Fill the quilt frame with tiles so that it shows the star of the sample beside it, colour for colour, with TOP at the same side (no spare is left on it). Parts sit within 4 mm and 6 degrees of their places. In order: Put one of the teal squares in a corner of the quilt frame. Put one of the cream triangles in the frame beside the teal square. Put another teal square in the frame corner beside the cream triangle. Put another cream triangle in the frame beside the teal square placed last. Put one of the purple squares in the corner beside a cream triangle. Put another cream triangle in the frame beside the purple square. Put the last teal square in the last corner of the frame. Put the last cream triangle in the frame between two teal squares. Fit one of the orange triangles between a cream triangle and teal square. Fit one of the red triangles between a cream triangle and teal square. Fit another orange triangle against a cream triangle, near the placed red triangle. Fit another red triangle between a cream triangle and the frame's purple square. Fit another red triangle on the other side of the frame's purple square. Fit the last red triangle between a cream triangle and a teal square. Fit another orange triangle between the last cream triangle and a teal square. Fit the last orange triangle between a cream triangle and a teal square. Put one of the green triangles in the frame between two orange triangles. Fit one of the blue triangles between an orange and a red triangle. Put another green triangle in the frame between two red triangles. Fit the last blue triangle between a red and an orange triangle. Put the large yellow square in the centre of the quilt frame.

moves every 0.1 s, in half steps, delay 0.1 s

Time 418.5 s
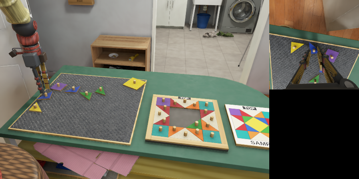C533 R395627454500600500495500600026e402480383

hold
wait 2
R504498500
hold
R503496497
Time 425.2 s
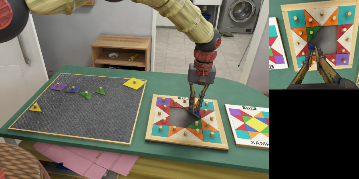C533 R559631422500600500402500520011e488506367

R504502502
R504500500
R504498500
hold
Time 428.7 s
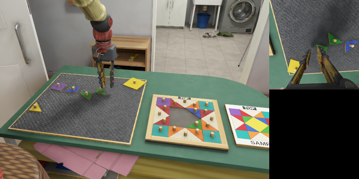C533 R465625461501600500402501521026e439487386

R465504511
R490500502
hold
hold
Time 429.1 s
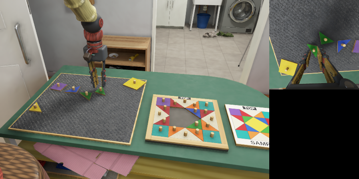C533 R457627464500600500402500521026e434488388

hold
R501512498
R501524498
R501528498
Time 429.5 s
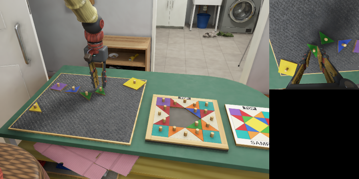C533 R458629464500600500402500521026e435489389

R501520498
R502510496
hold
hold
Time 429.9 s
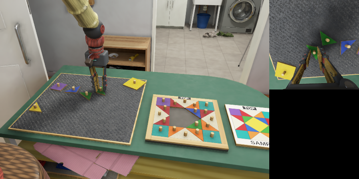C533 R458633464500600500402500521026e435492391

hold
R498496499500500500483
hold
R501496498
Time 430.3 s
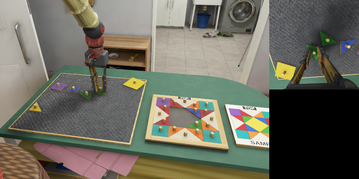C533 R458633464500600500402500521026e435492391

hold
hold
hold
hold
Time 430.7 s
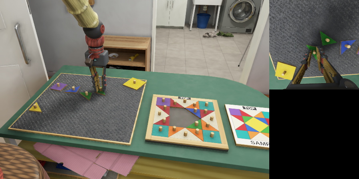C533 R458633464500600500402500521016e435492391

hold
hold
R501498498500500500497
R501494498
R501480498
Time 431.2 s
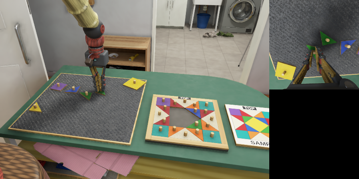C533 R458633464500600500402500521011e436492391

R502464496500502500500
R512450492500506500500
R526446485500510500500
R552456475500522500500
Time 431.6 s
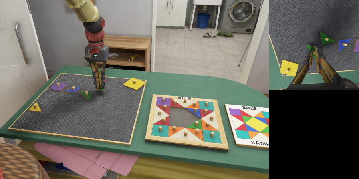C533 R459626464500600500403500524011e435488388

R577470463500534500500
R598486453499542502500
R609492449500546500500
R612498446500548500500
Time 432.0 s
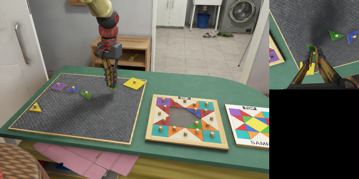C533 R476621456499600500412499547011e442484383

R610498447498548499500
R610496447498548499500
R612496448499548497500
R611498445499550497500
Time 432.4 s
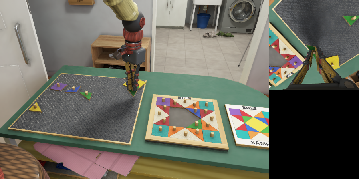C533 R500621445499600500434499575011e454485377

R609502444499550497500
R610504447501548498500
R607510448501546498500
R599510451499544497500
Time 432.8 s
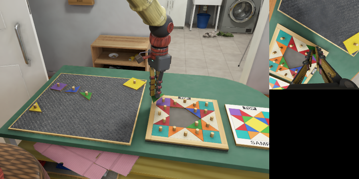C533 R524622434499600500465499594011e467489372

R585510458499540497500
R558506472499526497500
R529502484501514498500
R508500492
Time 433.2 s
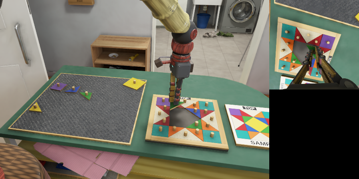C533 R540625426499600500488500599011e477494369

hold
hold
hold
hold
hold
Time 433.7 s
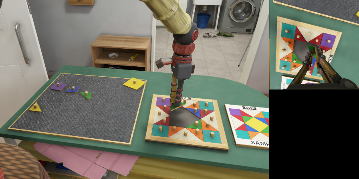C533 R541625426500600500489500599011e477495368

R496494500
R494494499
hold
hold
hold
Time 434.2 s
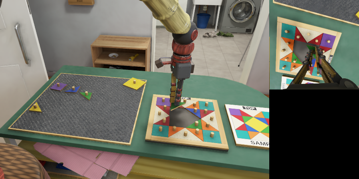C533 R540625426500600500489500599010e477494368

R497510497
R498522495500498500500
R498528495
R499520497
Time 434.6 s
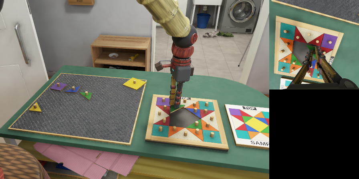C533 R541628426500600500489500599011e478496369

R496514498
R496506500
R494502504
R491500505
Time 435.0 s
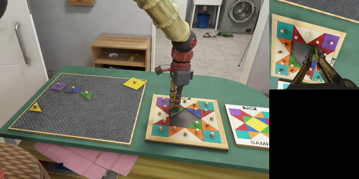C533 R540632426500600500489500599010e479498369

hold
R496498498
R499498497
hold
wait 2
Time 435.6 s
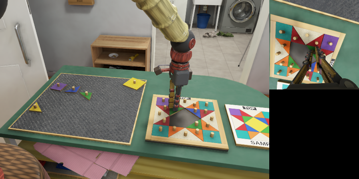C533 R540632427500600500489500599010e479499370

hold
R498498499500500500516
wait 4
R496496498
hold
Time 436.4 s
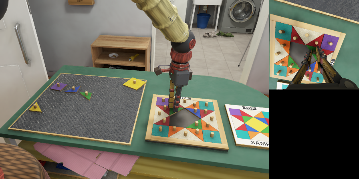C533 R540633427500600500489500599020e479499370

hold
R497488497
R498476499
R493462501500498500500
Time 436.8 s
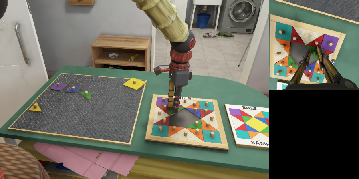C533 R540632427500600500489500599027e478499370

R481456505500492500500
R456458512500484500500
R427468523500472500500
R401480534500462500500
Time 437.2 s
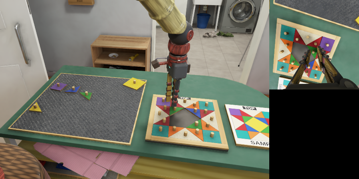C533 R536624428500600500483500599027e475493369

R386490538500456500500
R379494539500454500500
R379496539500452500500
R379498539499452502500
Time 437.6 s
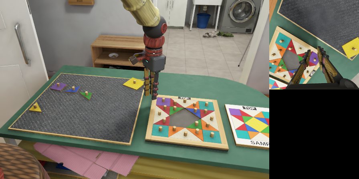C533 R513622436500600500454500589027e462486372

R379496539499452502500
R377496539501452503500
R377496539501452503500
R377496539502452501500
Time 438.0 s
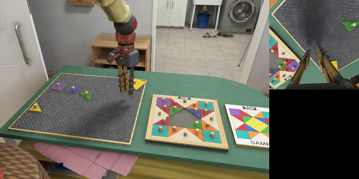C533 R488622445500600500426500567027e449483377

R378496541500452500500
R378498541499452502500
R378498541501452503500
R379502539501452503500
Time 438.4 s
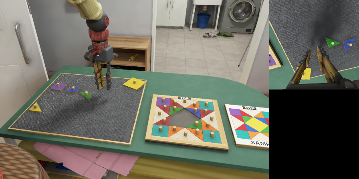C533 R462622453501600499407501537027e436481381

R381506540501452503500
R386512538501456503500
R396514534502460501500
R419512526502468501500
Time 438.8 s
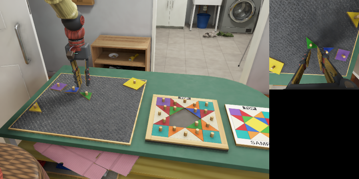C533 R436624462500600500400500504027e423483387

R452506516501480503500
R481502505501490503500
hold
hold
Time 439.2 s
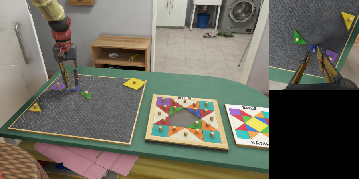C533 R424627466500600500401500487027e417486390

hold
hold
hold
R503498497
hold
